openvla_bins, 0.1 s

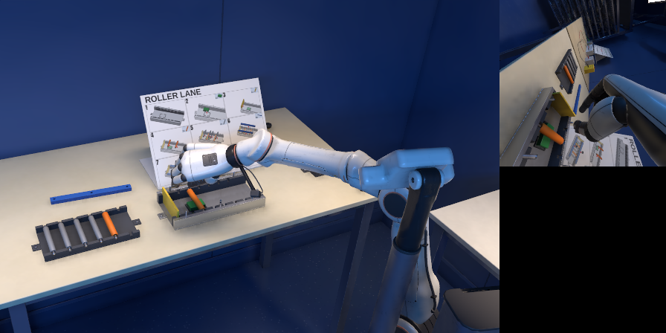R -191 50 1625, -44 32 84, -89 -1 -46, 10, tips 20 44 176, 22 89 178, 9 62 100, -14 56 89, -31 56 81. Base. Camera 1054, 7 -83 -55

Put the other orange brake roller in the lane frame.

111 132 121 129 128 126 18 129 128 128 128 128 128 128 128 129 128 128 129 129 128 130 128 128 128
